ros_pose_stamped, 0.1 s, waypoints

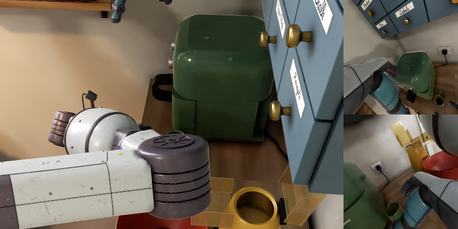R 653 -170 92, 86 5 -51, 5 -100 0, 84, tips 21 5 153, 30 110 154, 6 110 154. L 689 -81 451, 0 0 -100, -100 0 0, 119, tips 21 13 152, 30 -130 154, 6 -130 154. Camera 217 -758 879, 46 56 -69, 77 -64 -1
right_pose: {position: {x: 0.6529, y: -0.1698, z: 0.0921}, orientation: {x: -0.869, y: -0.023, z: -0.495, w: 0.013}}
right_gripper: {position: 0.0845}
right_thumb: {thumb_x: 0.0214, thumb_y: 0.0055, thumb_z: 0.1535}
right_index: {index_x: 0.0298, index_y: 0.1104, index_z: 0.1543}
right_middle: {middle_x: 0.0059, middle_y: 0.1103, middle_z: 0.1543}
left_pose: {position: {x: 0.6889, y: -0.0812, z: 0.4508}, orientation: {x: 0.707, y: -0.707, z: 0.000, w: 0.001}}
left_gripper: {position: 0.1190}
left_thumb: {thumb_x: 0.0214, thumb_y: 0.0135, thumb_z: 0.1519}
left_index: {index_x: 0.0299, index_y: -0.1296, index_z: 0.1536}
left_middle: {middle_x: 0.0058, middle_y: -0.1301, middle_z: 0.1545}

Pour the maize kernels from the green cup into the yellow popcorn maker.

right_pose: {position: {x: 0.6526, y: -0.1703, z: 0.0921}, orientation: {x: -0.873, y: -0.019, z: -0.487, w: 0.019}}
right_gripper: {position: 0.0836}
right_thumb: {thumb_x: 0.0214, thumb_y: 0.0052, thumb_z: 0.1531}
right_index: {index_x: 0.0298, index_y: 0.1105, index_z: 0.1543}
right_middle: {middle_x: 0.0059, middle_y: 0.1096, middle_z: 0.1545}
left_pose: {position: {x: 0.6889, y: -0.0817, z: 0.4511}, orientation: {x: 0.707, y: -0.707, z: 0.000, w: 0.000}}
